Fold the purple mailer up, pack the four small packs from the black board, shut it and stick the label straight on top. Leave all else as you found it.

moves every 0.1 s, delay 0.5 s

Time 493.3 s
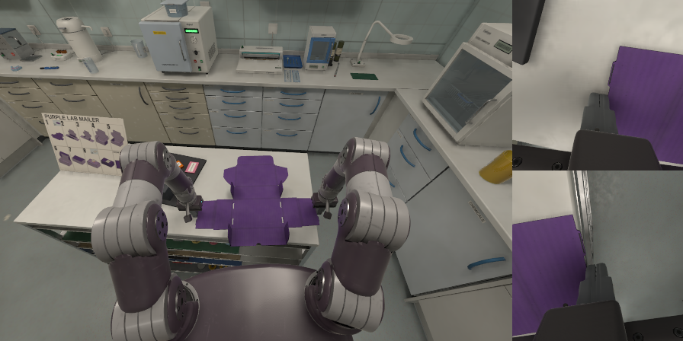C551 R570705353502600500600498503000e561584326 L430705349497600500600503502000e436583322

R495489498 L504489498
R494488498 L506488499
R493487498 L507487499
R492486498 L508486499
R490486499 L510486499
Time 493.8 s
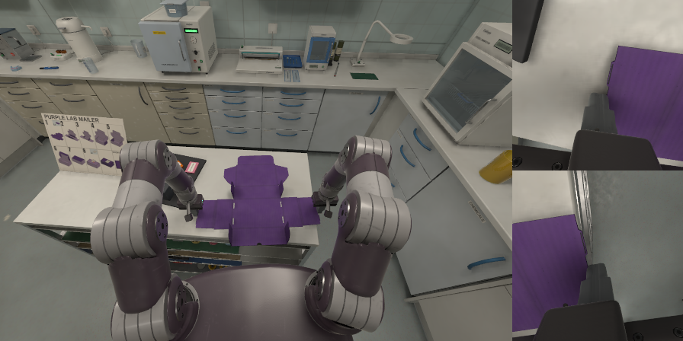C551 R570702353503600500600497503000e560581324 L430702349496600500600504502000e437581320

R488487499 L512487499
R487488499 L513488499
R490492499 L510492499
R508504499 L491504498
R526516500 L474516498
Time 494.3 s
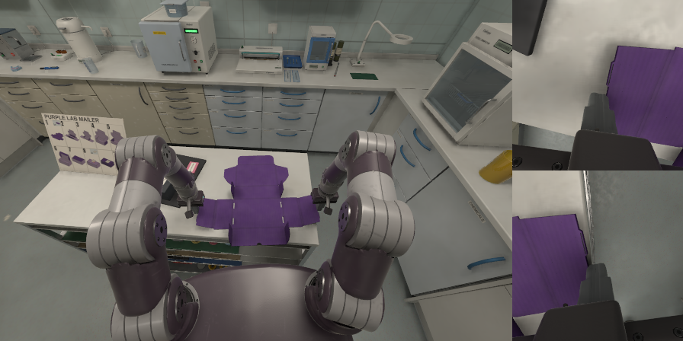C551 R567696353503600500600497503000e558577323 L432696349496600501600504503000e438576319

R523524500 L477523499
R510525500 L490525498
R501521498 L498521498500500500500
R497514498 L502514498
R494506498 L506507498
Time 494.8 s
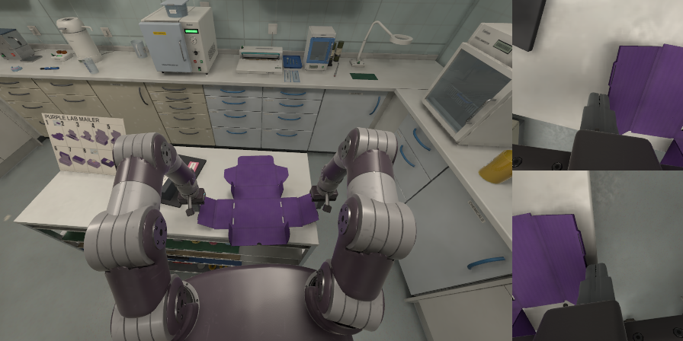C551 R567694353502600500600498503000e557573322 L432694350497600500600503502000e440573317

R492500499 L508500499
R493492499 L507492499
R493485498 L506485499
R490481498 L509481499
R486480498 L513480499
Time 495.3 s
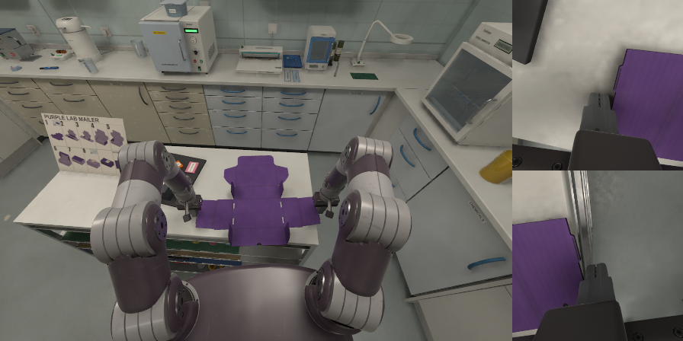C551 R570705353502600500600498503000e561583325 L429705349497600500600503502000e436583321

R480480498 L519480499
R475480498 L525480499
R469484498 L531484500
R466490498 L534491500
R463499498 L536500500
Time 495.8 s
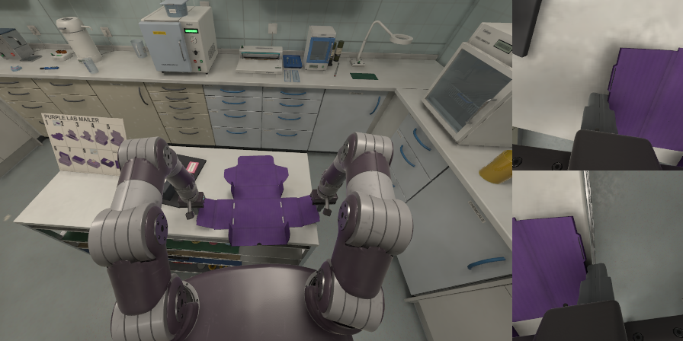C551 R566697353503600501600497503000e557577323 L434697349497600500600503503000e439576319

R462509498 L538509500
R465522498 L535522500
R470531498 L529531500
R481527499 L518527500
R492517499 L507516499
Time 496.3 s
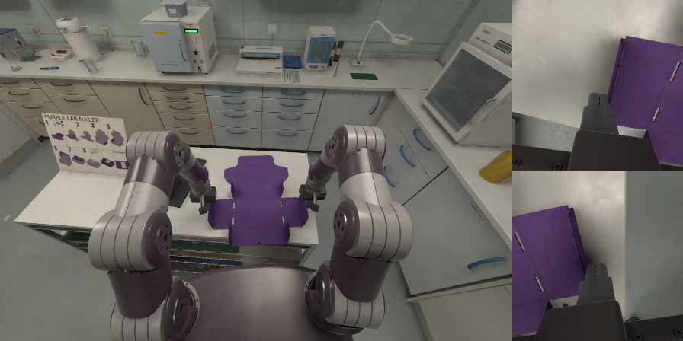C551 R552690353503600500600497503000e549571321 L448690350496600500600504502000e447571317

R498507498 L502507498
R500499498 L500500498
R503485498500500501500 L496485498
R509472499 L491472498
R520469499 L480468498
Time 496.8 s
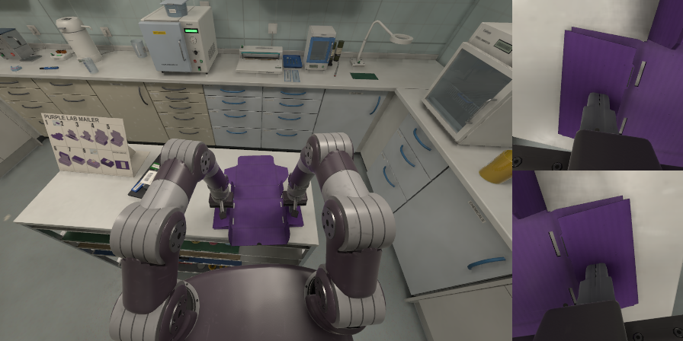C551 R538702352503600500600497503000e538579325 L462702350496600499600504502000e458580320

R530474500 L470474498500500499500
R538491501500500504500 L461491498500500496500
R541507501500500507500 L459506499500500493500
R528509501500500505500 L472508500500500495500
R510503500500500502500
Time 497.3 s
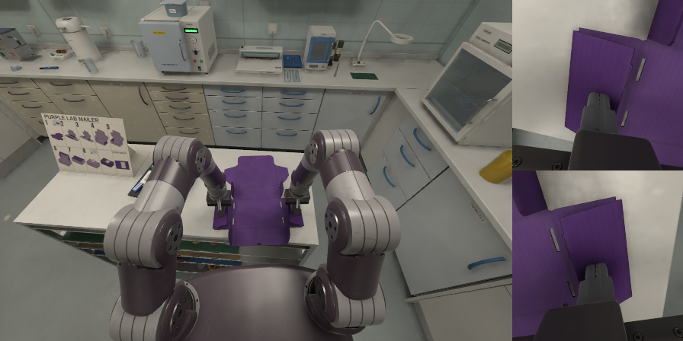C551 R540695352502600500600498503000e540576323 L459695349497600500600503502000e457577319

L498499498500500500500
hold
hold
R497514500 L503516500
R494529501 L506531501
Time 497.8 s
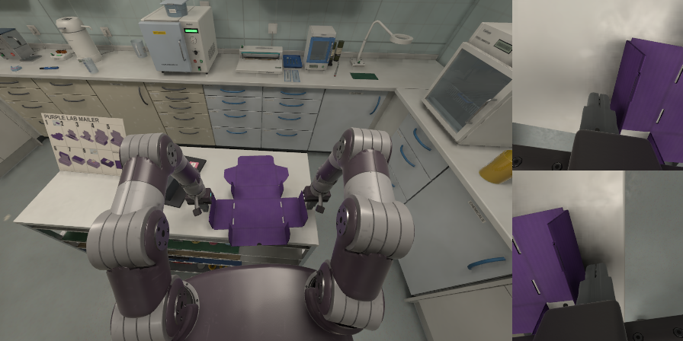C551 R557694353494600500600506503000e554574321 L443694349505600500600495502000e442574317

R495528501 L505529500
R497518500 L503518500
R492508498 L508508498
R487499497 L513500498
R488488498 L511489498
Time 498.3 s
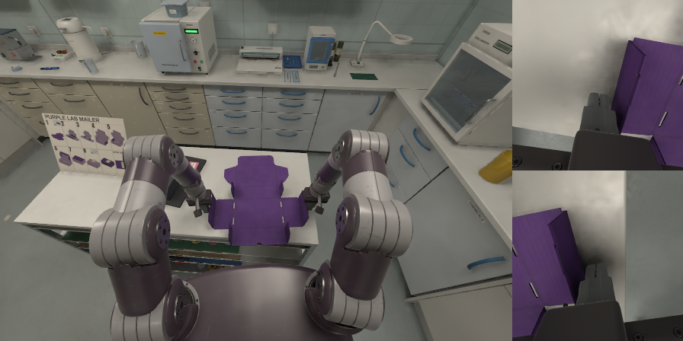C551 R556700353494600500600506503000e554579325 L444700350505600500600495502000e443579321

R492477499500500500500 L507477500
R488471499 L511471500
R483470498 L517469500500500499500
R477472498 L524472499
R476477498 L523478499
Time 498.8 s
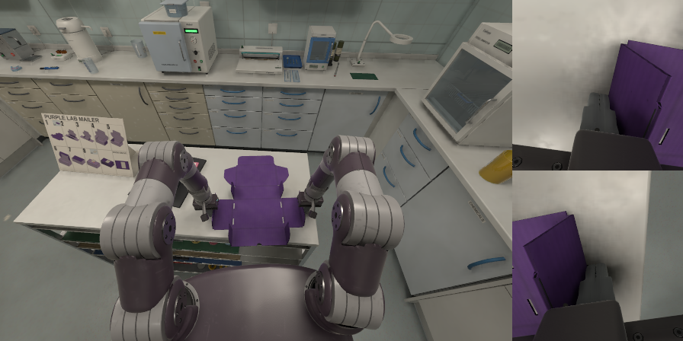C551 R552704353494600500600506503000e552582326 L448704349505600500600495502000e445583322

R497490499 L502491499
R521500500 L479501499
R527491500 L473491499
R520475501500498500500 L480475498500502500500
R505466505501486498500 L496465497501515502500
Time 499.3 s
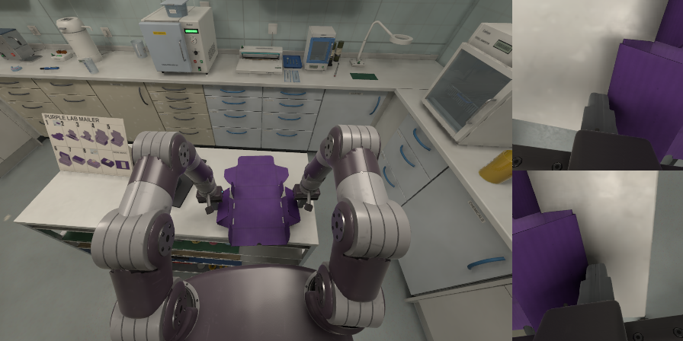C551 R543688353495600500600505503000e545569320 L456688350504600500600496503000e451570316

R491466511501472496500 L512465497501529504500
R483474516501466496500 L523474500500535504500
R481484519501465497500 L529484501500536503500
R481493520500465498500 L533492502500536502500
R481497519500466499500 L536497501500536501500
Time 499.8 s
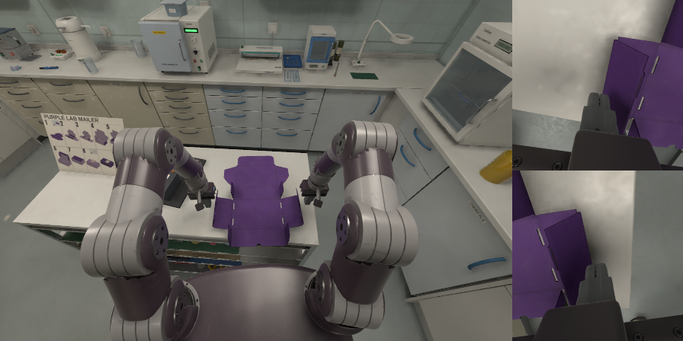C551 R552682353494600500600506507000e550566317 L448682349505600500600495499000e446566313

R481499519501465500500 L538500499500536500500
R480502519501465500500 L539503499500535499500
R480505519501466500500 L542509500500534499500
R480509520501466500500 L544515501500532500500
R480517522501466500500 L542522500500526500500
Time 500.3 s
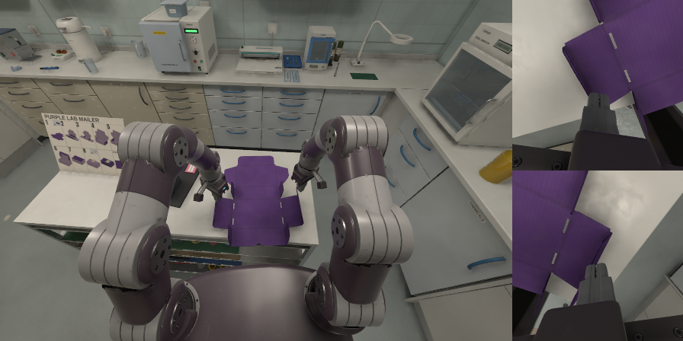C551 R543672363500600500576500565000e543562316 L462672350499600500578501438000e454559307

R482524521501469500500 L540527500500521499500
R489517512501481501500 L538530500500517499500
R496505503 L535529500500513499500
R500499499501499500500 L522518499501507499500
hold
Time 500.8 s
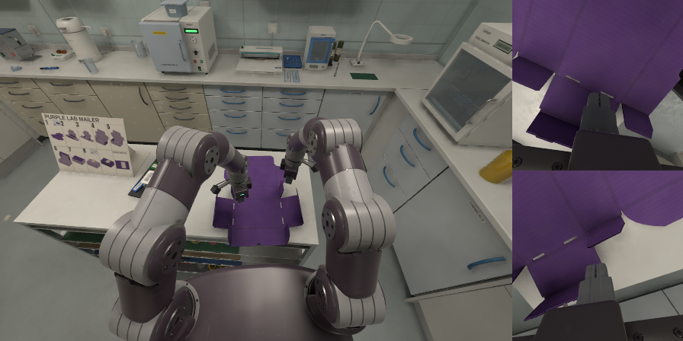C551 R532675375500600500520500598000e538569323 L484677351499600500526500404000e467564310

hold
L498499499500500499500
hold
hold
hold
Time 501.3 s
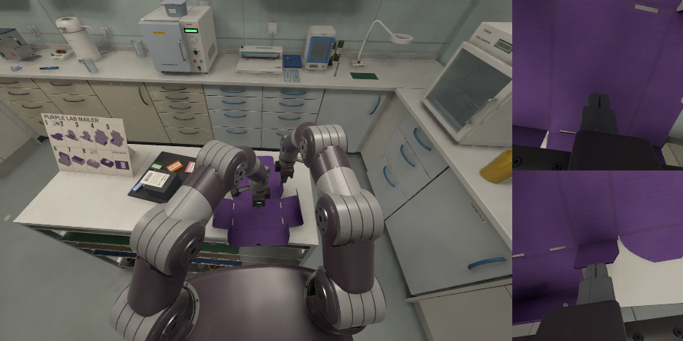C551 R528681379499600500496500600000e534576328 L500690351499600500503500400000e479577313

L500499499
R499499498
R499499498
hold
hold
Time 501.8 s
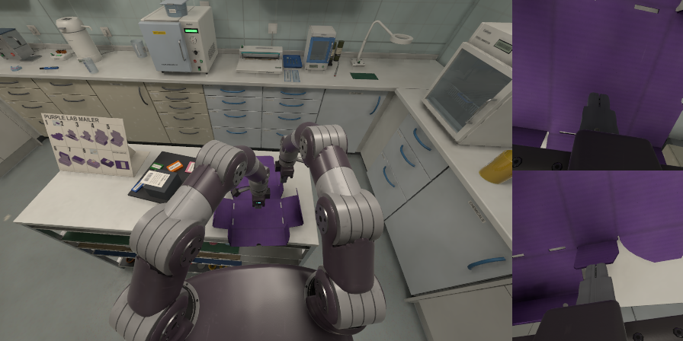C551 R529681379499600500497500600000e535576328 L500690351500600500503500400000e479577314

R500499499500500500540 L502517498500500500540
R500499499500500500540 L504533497500501500540
R500499499500500500540 L503532498500501500540
R499501499500500500540 L501522500501500500540
R499513498500501500539 L500515499501500499540
R499526498 L499509499501500499515
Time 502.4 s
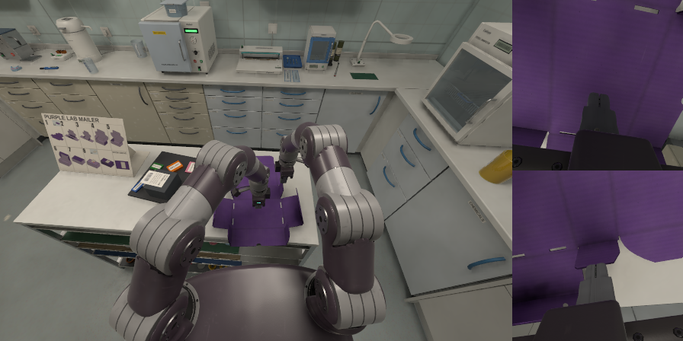C551 R529681379499600500497500600000e535576328 L500690351500600500503500400000e480577314

R499533498500501499500 L499507499
R499531499 L499508498
R499519493 L499508498
R499503487
R500489484
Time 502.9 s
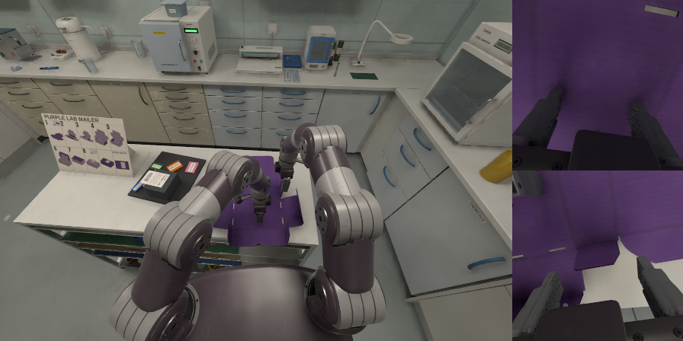C551 R529686379499600500498500600090e534580330 L501705350500600500502500400080e482588317

R500481483
R500480478
R500482475
R500486472
R500490470
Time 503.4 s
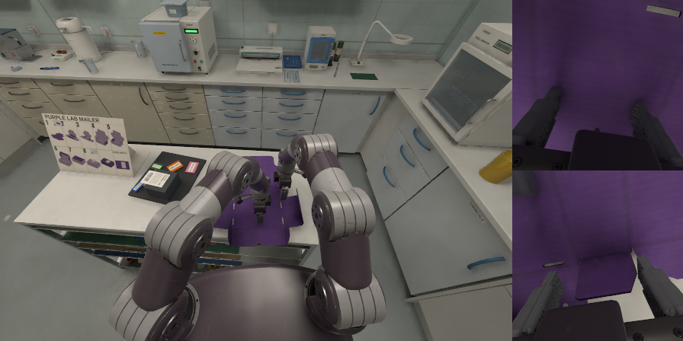C551 R528695376500600501498499600091e534583331 L502705351500600499502499400084e483589318

R501496467
R501501467
R501507468
R501510471
R500509481
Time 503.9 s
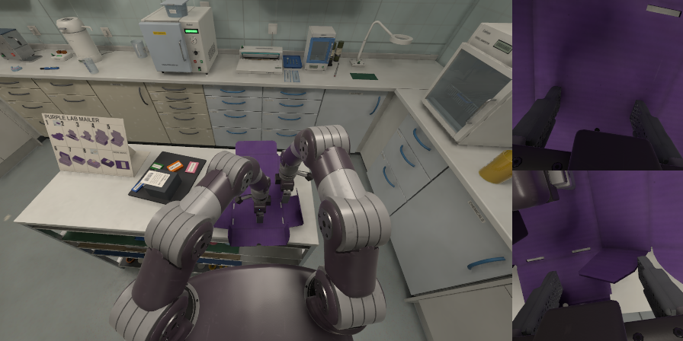C551 R529686365500600502498498600091e534571322 L502705351500600499502499400084e483589318

R500505492
hold
hold
hold
R500484496
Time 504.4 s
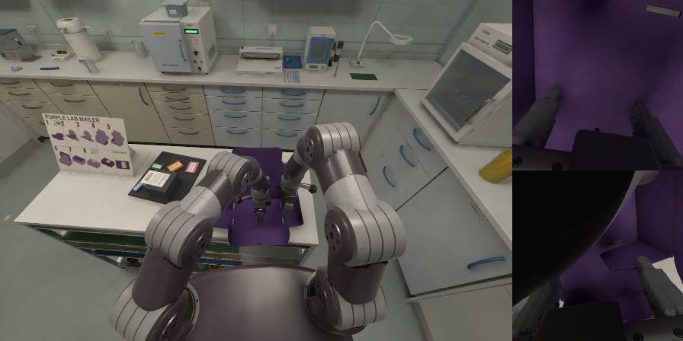C551 R529686352500600503498497600090e534567318 L502705352500600499502499400084e483589319

R500468490
R500474476
R500489462
R501497455
R501502456
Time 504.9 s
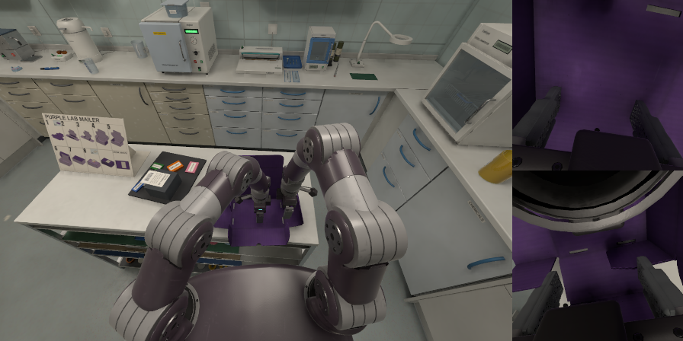C551 R529686349500600501498499600090e534565316 L502705352500600499502499400084e483589319

R500516467
R500531481
R500541492
R500540499
R500524506
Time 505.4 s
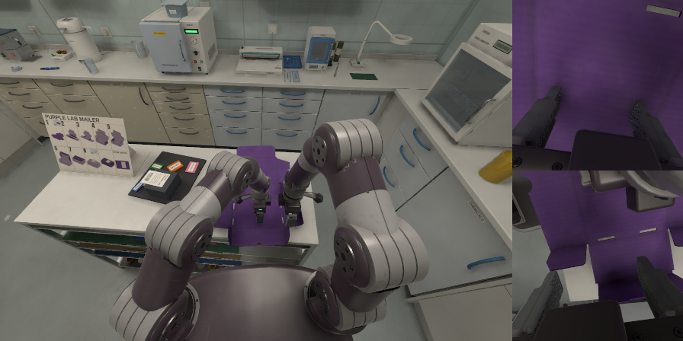C551 R529678333500600501498499600090e534556304 L502705352500600499502499400084e483589319

R500505512
R499489515502500500500
R499480517503500500500
R499478522504500500500
R499480527504501500500
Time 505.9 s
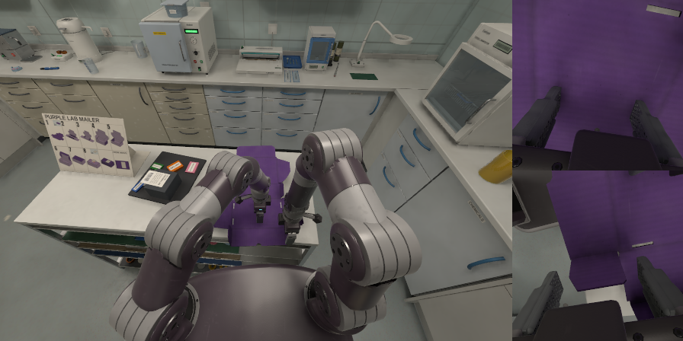C551 R529694325500600500498500600090e532568313 L502705351500600500502500400084e483589318

R499485530504500500500
R499490533505500501500
R499496535505500501500
R499502535506500500500
R499508534506500500500
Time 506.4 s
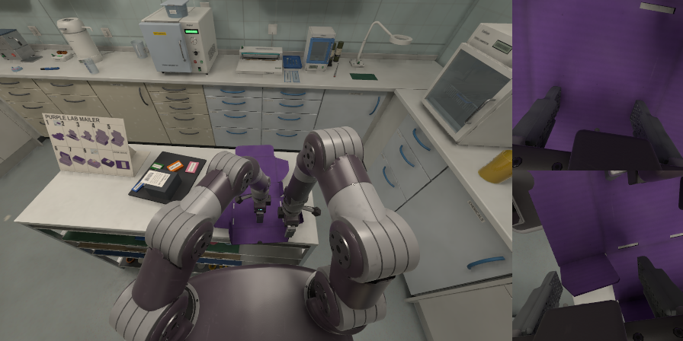C551 R529689333500600502498498600091e533565313 L502705352500600500502500400084e483589319

R500513530506500500500
R500513518
R501511506
R501509500
hold
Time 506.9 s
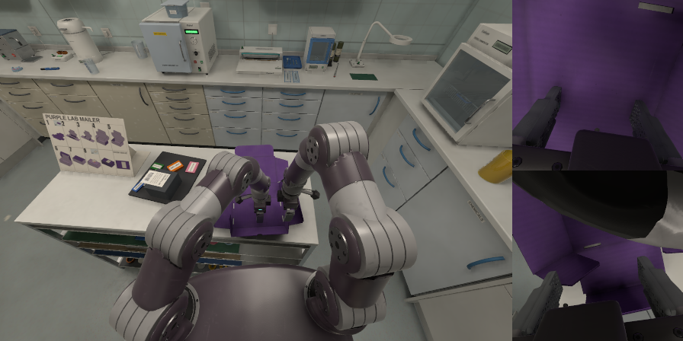C551 R529683349500600505498495600090e534564316 L502705352500600500502500400083e483589319

L497505499501500500477
L494489497501499500500
R500500500500500500500 L501500501500500500508
hold
hold
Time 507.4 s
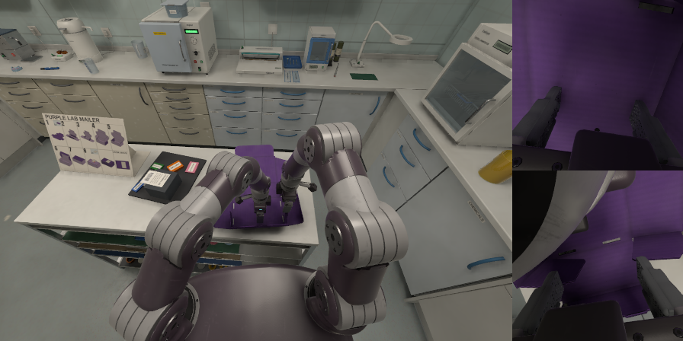C551 R529684356500600508499492600089e534566318 L502705352500600500502500400083e483589319

hold
hold
L494481497500499500500
L489463495
L488456494500498499500
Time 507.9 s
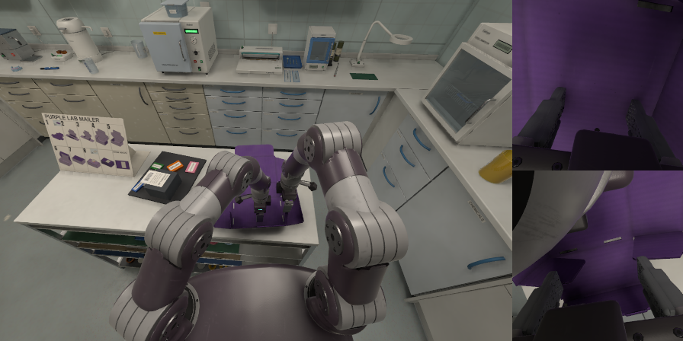C551 R529684355501600506499494600090e534566317 L502704351500600499502499400074e483589318

L488458492500498500500
L491466481500498500500
L495477469
L499490461
L501503459
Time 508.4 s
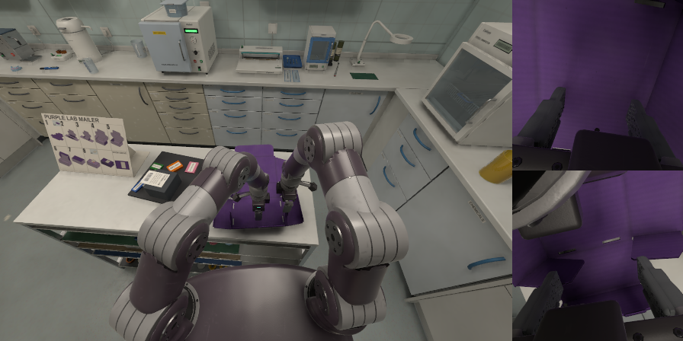C551 R529684355500600507499493600090e534566317 L499695350500600500503500400074e479577314

L502521471
L501533486
L500525496
hold
L499500498
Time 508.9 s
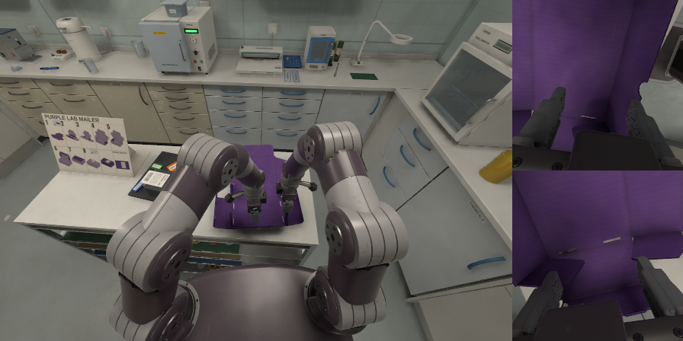C551 R529684355500600507499493600090e534566317 L496682339501600501506501400074e476566306

hold
L500499499500500500460
L500500500500500500460
L499500500500500500460
L499500499500500500466
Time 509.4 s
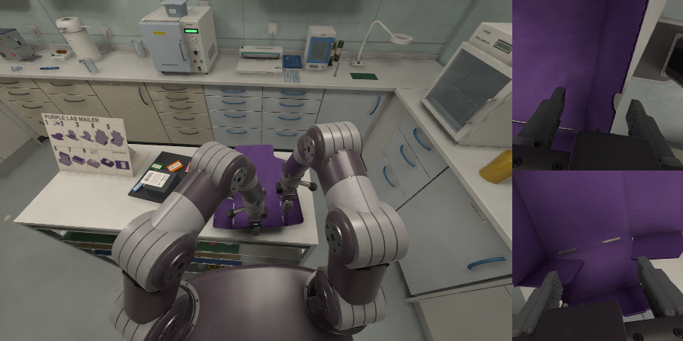C551 R529684355500600507499493600090e534566317 L496692331500600500506500400074e480571306

hold
hold
hold
hold
L499503498
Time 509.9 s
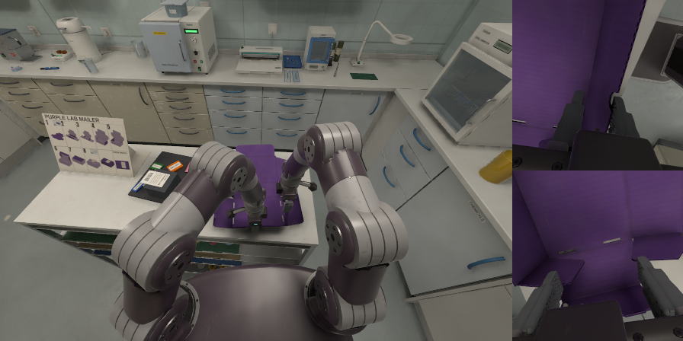C551 R529684356500600507499493600090e534566317 L496692331500600500506500400011e480571306

L498504500
R499497501 L498506502
R499488508499499500500 L498506502
R498481518498499500500
R498485529497499500500
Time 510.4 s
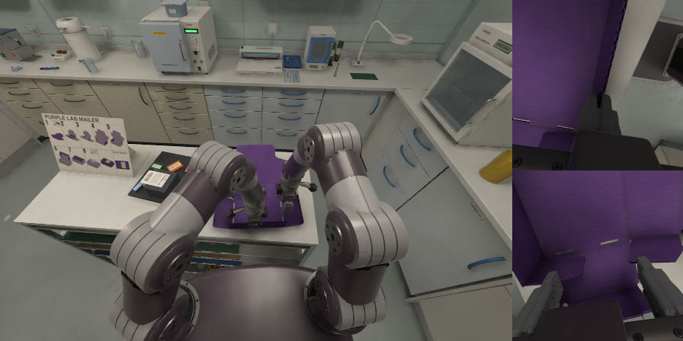C551 R529684355500600508499492600090e534566317 L496691331500600501505501400003e480570306

R498494536497498500500
R497503537497498500500
R497510533497498500500
R498523520 L498508499
R499532506 L498509499
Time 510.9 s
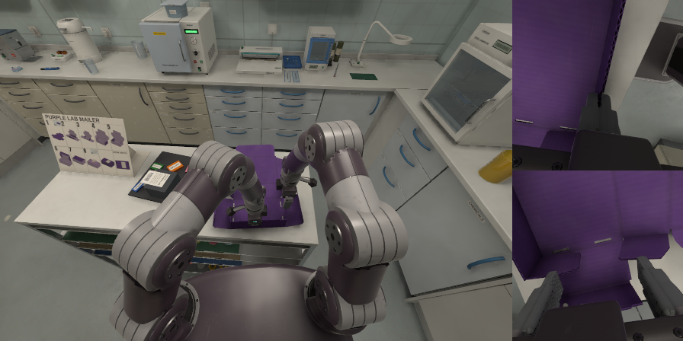C551 R528680360500600507498493600090e534565318 L496692333500600500505500400003e479571308

R500523494
R501509487
R501497483
R501491481
R501491478
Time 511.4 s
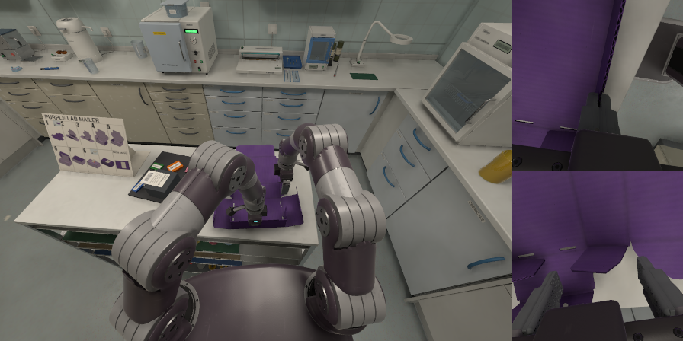C551 R528684376500600500494500600090e534576328 L496691333500600500505500400003e480571307

R501493477
R502497476
R502500477
R501502484
hold
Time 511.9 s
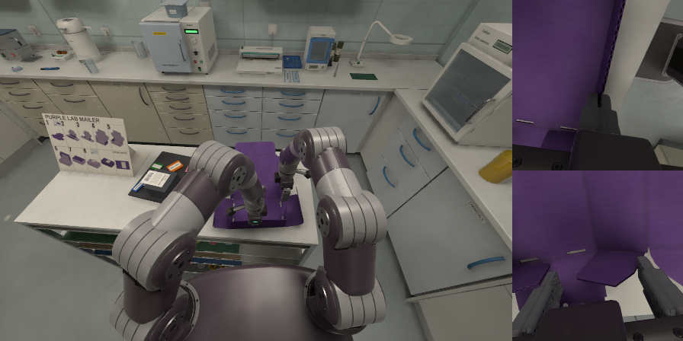C551 R528688370500600502495498600090e534576327 L496692333500600500505500400003e480571308

hold
hold
R500502490496501500500
R500503481493502500500
R500505483
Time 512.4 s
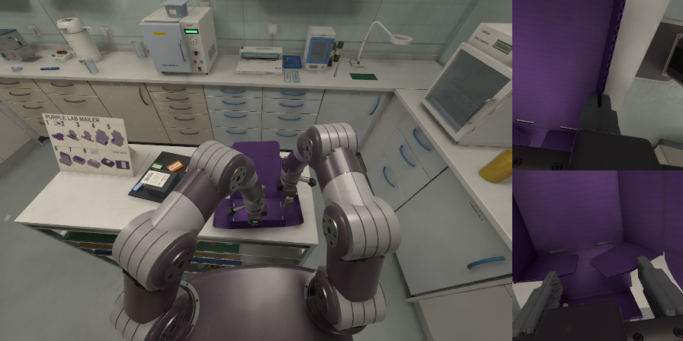C551 R529686359500600503494497600090e534569321 L496691333500600500505500400003e480571308

R499507490
R496507495500500500500
R492507498502500500500
R490507500502500500500
R489508500
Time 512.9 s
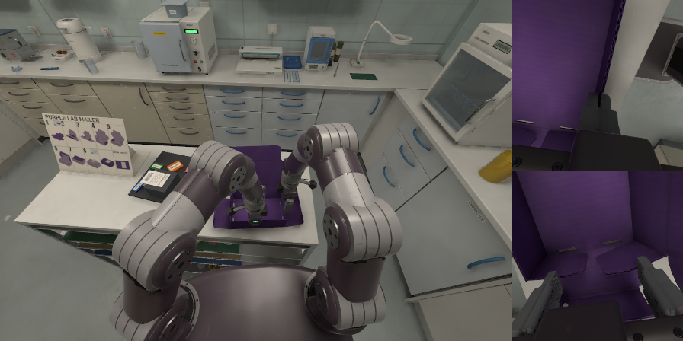C551 R529686355500600498496502600090e534569320 L496691333500600500505500400003e480571308

R491509500
R495509500
hold
hold
L499509498499499500540
